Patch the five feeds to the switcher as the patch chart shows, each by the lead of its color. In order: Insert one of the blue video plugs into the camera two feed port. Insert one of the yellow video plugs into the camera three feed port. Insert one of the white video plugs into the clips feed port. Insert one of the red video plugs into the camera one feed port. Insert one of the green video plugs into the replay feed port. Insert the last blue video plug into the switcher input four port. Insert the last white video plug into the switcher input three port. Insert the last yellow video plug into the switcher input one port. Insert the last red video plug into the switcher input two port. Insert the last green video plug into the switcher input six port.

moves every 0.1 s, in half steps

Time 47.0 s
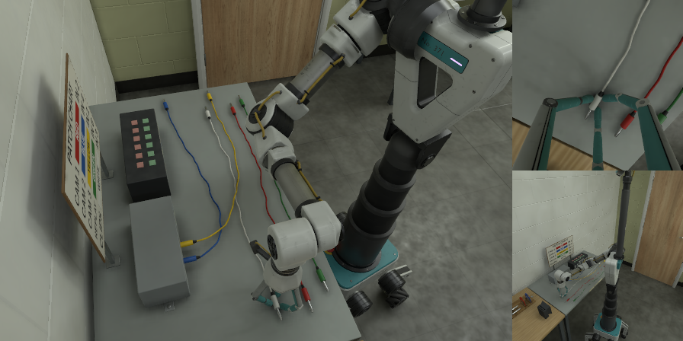C551 R519727334500600499595500531020t500484700i514509700m486509700e513665425

R503502500497500500500t500505498i494496498m505496498
Rt500511496i488493495m512492495
R503502500496500498500t500516494i484490493m517489493
R503502500493504498500i488490494m513490494
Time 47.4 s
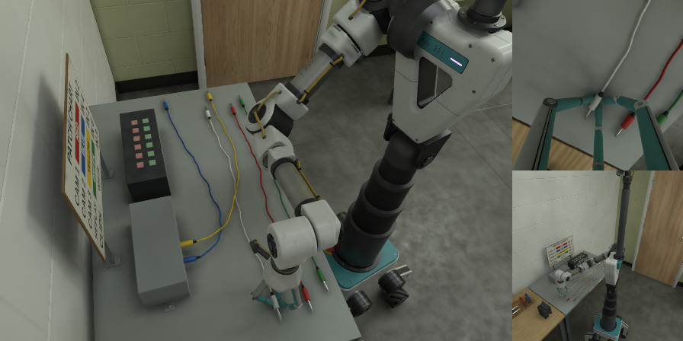C551 R518727334500600498595501531011t500485699i507507698m492507698e512665426

R503502503488506495500t500515495i489490495m512490495
R502502506478510493500
R502502509468514490500
R502504511462516490500
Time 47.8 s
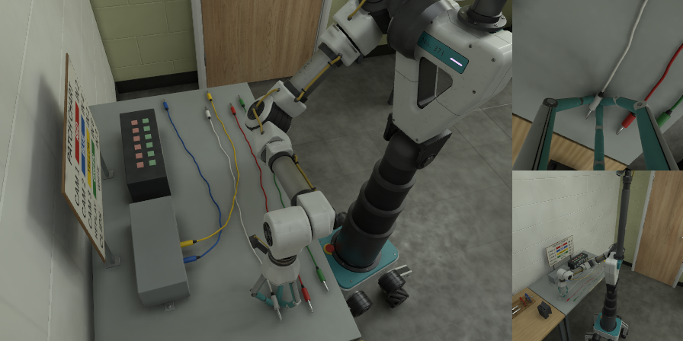C551 R519727334503599487597501526009t500486699i506507697m495507697e512669434

R502506511461516491500e515546598
R502506511461516491500
R503508510461516491500
R503508510461516491500
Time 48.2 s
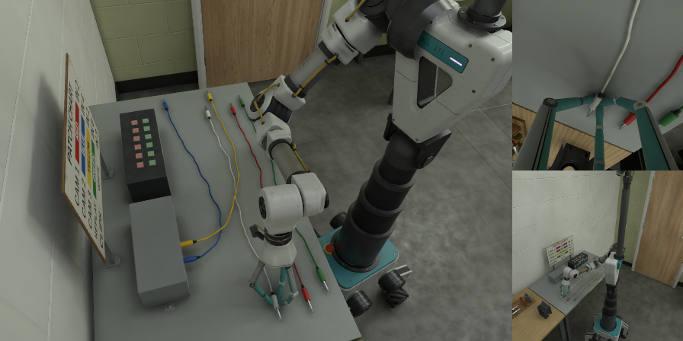C551 R518727334505593464599501517008t500486699i505507697m495508697e515676450

R505510509461516494500
R505510509459516495500
R505512509459516495500
R505512509459516495500
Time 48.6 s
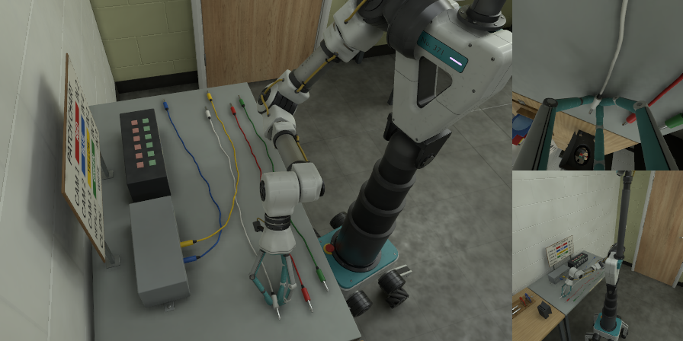C551 R518727334504582443600501507008t500486699i505507697m496507697e521682465

R507510508463516497500i492491496m508489495
R507500505473512499500
R507490502i494492498
R504480499
